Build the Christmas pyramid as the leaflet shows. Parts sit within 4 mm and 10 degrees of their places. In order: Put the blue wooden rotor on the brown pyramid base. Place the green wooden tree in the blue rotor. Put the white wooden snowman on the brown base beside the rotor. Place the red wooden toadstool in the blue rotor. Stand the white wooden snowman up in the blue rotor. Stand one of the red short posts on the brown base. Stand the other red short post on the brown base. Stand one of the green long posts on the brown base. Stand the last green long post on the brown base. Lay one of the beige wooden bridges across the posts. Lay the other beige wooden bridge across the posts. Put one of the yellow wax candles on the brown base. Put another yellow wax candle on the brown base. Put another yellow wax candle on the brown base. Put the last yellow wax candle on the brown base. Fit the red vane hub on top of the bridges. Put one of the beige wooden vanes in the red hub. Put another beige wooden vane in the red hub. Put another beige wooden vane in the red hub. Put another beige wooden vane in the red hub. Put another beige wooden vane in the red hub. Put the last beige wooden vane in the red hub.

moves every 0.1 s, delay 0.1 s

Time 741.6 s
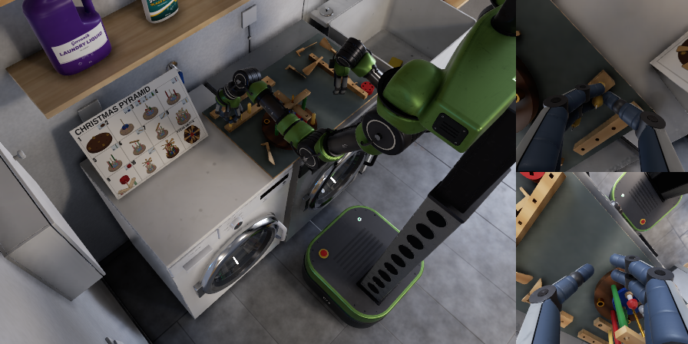C559 R579801524502600494507494400021t500481645i512519647m488519647e650785480 L477820499501600500401501510001t500509644i512495645m488486646e552773434

L506478496
L513479490
L525480481
L538480470
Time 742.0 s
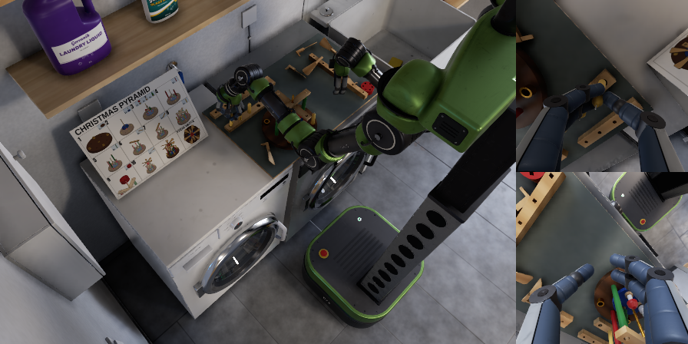C559 R579801524502600494507494400021t500481645i512519647m488519647e650785480 L480814497500600500401500510001t500509644i512495645m488486646e554774432

L550479461500500499500
L559476454500500498500t500495498m500507497
L564475452t500494498i500502499m500508497
L568474454499500497500m500509497
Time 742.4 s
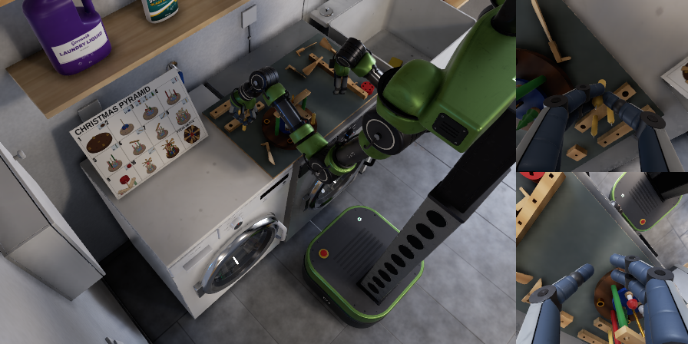C559 R579801524502600494507494400021t500481645i512519647m488519647e650785480 L496807485501600501401501510001t500509644i512495645m488486646e565781421

L572475462499500496500
L574478473499500495500
L575486489499500495500
L570494502498500495500
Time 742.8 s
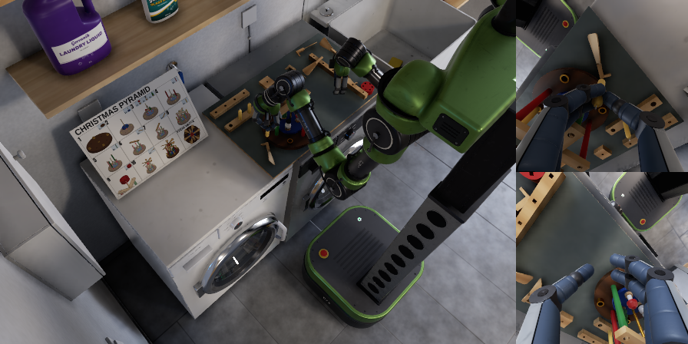C559 R579801524502600494507494400021t500481645i512519647m488519647e650785480 L515801477504600501401504510000t500508645i512496645m488486646e573784413

L558502509498500496500
L543508512499500496500
L526514508
L514517504t500495498i500500501
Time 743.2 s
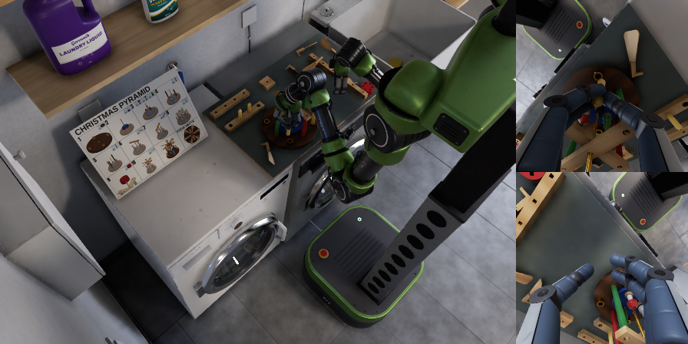C559 R579801524502600494507494400021t500481645i512519647m488519647e650785480 L532801479508600499401508510000t500508645i512496645m488486646e578785409

L506514501t500496499i500498501m500508497
hold
Li500499500
Lt500496498
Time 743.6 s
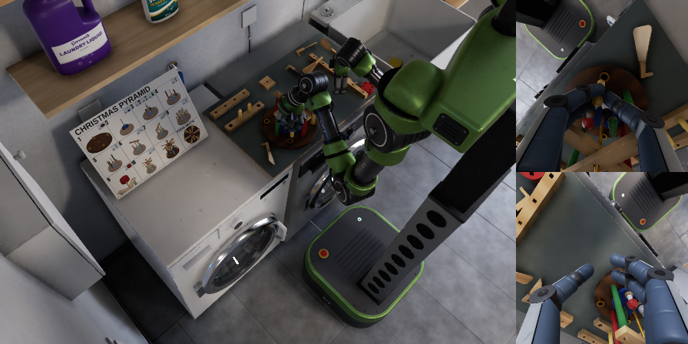C559 R579801524502600494507494400021t500481645i512519647m488519647e650785480 L534805480509600499401509510001t500509645i512495646m488486646e579785408

hold
hold
hold
L500501498501500502500
L499503497502500503500
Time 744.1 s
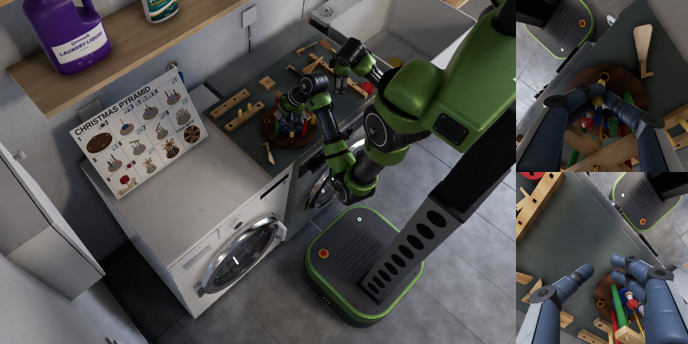C559 R579801524502600494507494400021t500481645i512519647m488519647e650785480 L534806480509600499401509510001t500509645i512495645m488486646e580785408

L499505497
L500507498501500502500
L500507499
L500507500
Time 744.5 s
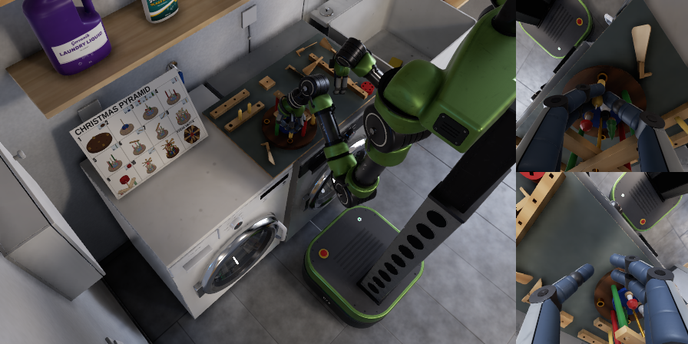C559 R579801524502600494507494400021t500481645i512519647m488519647e650785480 L534807479506600501401506510001t500509645i512495645m488486646e581785405

L500507500
L501507500
L501507499
L501507499
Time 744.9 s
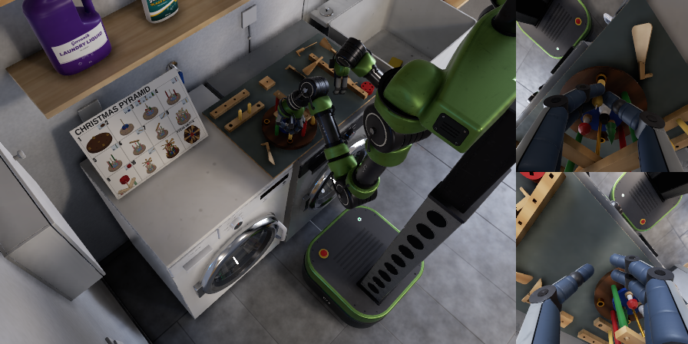C559 R579801524502600494507494400021t500481645i512519647m488519647e650785480 L534809480506600501401506510001t500509645i512495645m488486646e581785405

L501507499
L501507499
L501507499
L501507499
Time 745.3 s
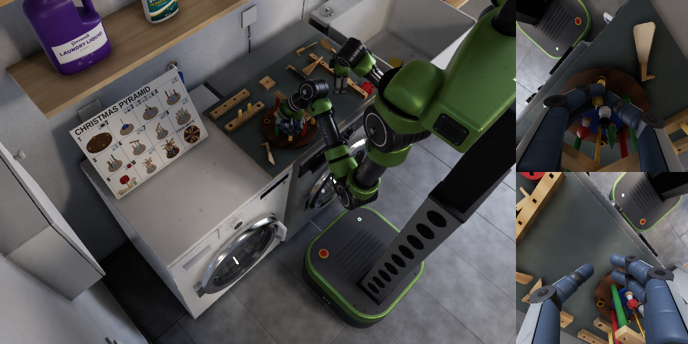C559 R579801524502600494507494400021t500481645i512519647m488519647e650785480 L534812480506600501401506510001t500509645i512495645m488486646e581786404

L501507499
L501507499
L501507500
L500508500
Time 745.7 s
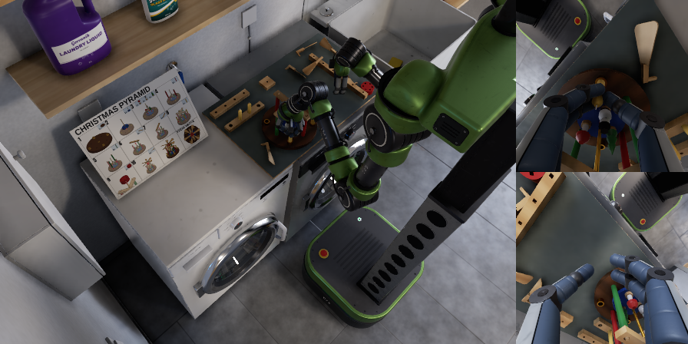C559 R579801524502600494507494400021t500481645i512519647m488519647e650785480 L534814479506600501401506510001t500508645i512495645m488486646e582786403

L500508500
L500508499t500495498m500509497
Lt500494497i500501500m500509496
L501504499m500510496
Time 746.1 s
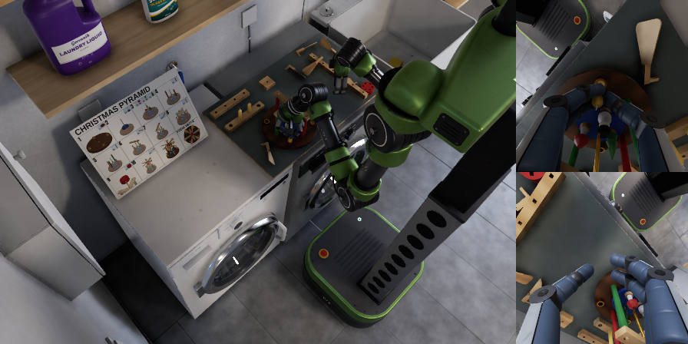C559 R579801524502600494507494400021t500481645i512519647m488519647e650784480 L534816480506600501401506510001t500508645i512495645m488487646e582786403

hold
Lt500494498
L501502499
hold
Lt500495498m500508497
L501501499t500498499m500503499
Lt500501500i500499500m500499500
Lt500502500i500498500m500498500
Lt500503500i500496500m500497500
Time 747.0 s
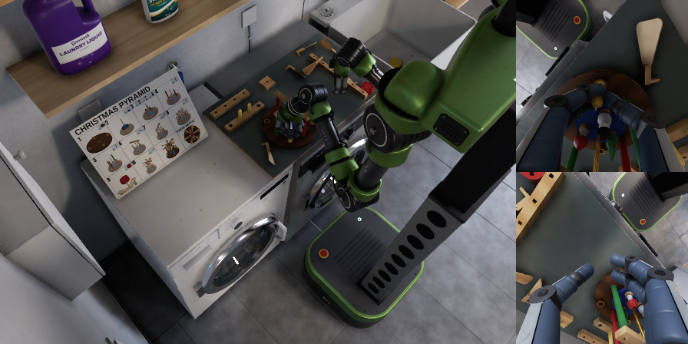C559 R579801524502600494507494400021t500481645i512519647m488519647e650785480 L534817480506600501401506510001t500509644i512495645m488485646e582786402

Lt500504500i500495500m500496500
L501499499t500508500i500486501m500493500
L500494499t500508501i500485501
L500488499i500490501m500498501
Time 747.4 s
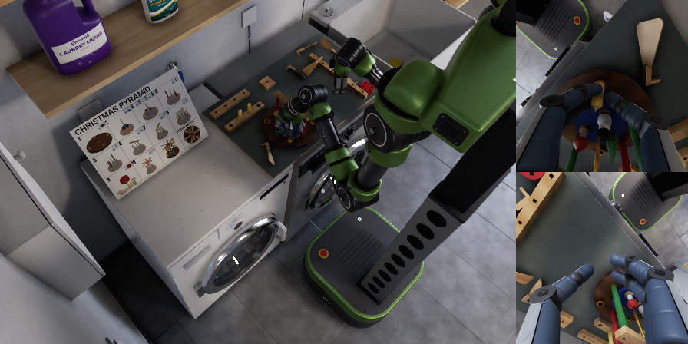C559 R579801524502600494507494400021t500481645i512519647m488519647e650785480 L534817479506600501401506510010t500513644i512490645m488481646e582786402

L499480499i500497501m500502501
L499474499
L499473500m500503500
L500477499
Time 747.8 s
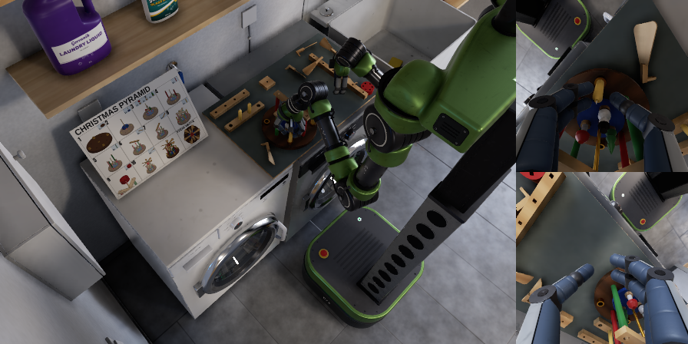C559 R579801524502600494507494400021t500481645i512519647m488519647e650785480 L533812479506600501401506510021t500519645i512481647m488480647e581786404

L500485499
hold
hold
hold
